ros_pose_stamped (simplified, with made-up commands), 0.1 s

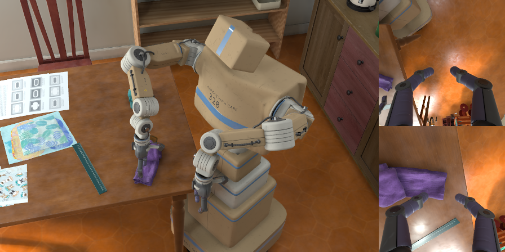R 455 -111 854, 10 6 -99, 76 63 12, 51, tips 0 -34 146, 0 33 146. L 448 206 936, 8 -3 -100, 49 87 1, 30, tips 0 24 146, 0 -23 147. Base. Camera 1100 829 2265, -48 -50 -72, -73 69 1
right_pose: {position: {x: 0.4547, y: -0.1111, z: 0.8539}, orientation: {x: 0.424, y: 0.903, z: 0.052, w: 0.034}}
right_gripper: {position: 0.0507}
right_thumb: {thumb_x: 0.0000, thumb_y: -0.0339, thumb_z: 0.1461}
right_index: {index_x: 0.0000, index_y: 0.0333, index_z: 0.1464}
left_pose: {position: {x: 0.4485, y: 0.2057, z: 0.9365}, orientation: {x: 0.252, y: 0.967, z: -0.004, w: 0.040}}
left_gripper: {position: 0.0302}
left_thumb: {thumb_x: 0.0000, thumb_y: 0.0239, thumb_z: 0.1461}
left_index: {index_x: 0.0000, index_y: -0.0229, index_z: 0.1467}
base: {forward: 0.0000, left: 0.0000, turn_left: 0.000}

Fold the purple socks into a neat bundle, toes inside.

right_pose: {position: {x: 0.4224, y: -0.1433, z: 0.8745}, orientation: {x: 0.425, y: 0.905, z: 0.025, w: 0.015}}
right_thumb: {thumb_x: 0.0000, thumb_y: -0.0338, thumb_z: 0.1461}
right_index: {index_x: 0.0000, index_y: 0.0334, index_z: 0.1463}
left_pose: {position: {x: 0.4492, y: 0.2054, z: 0.9361}, orientation: {x: 0.252, y: 0.967, z: -0.004, w: 0.040}}
left_gripper: {position: 0.0304}
left_thumb: {thumb_x: 0.0000, thumb_y: 0.0240, thumb_z: 0.1460}
left_index: {index_x: 0.0000, index_y: -0.0239, index_z: 0.1470}
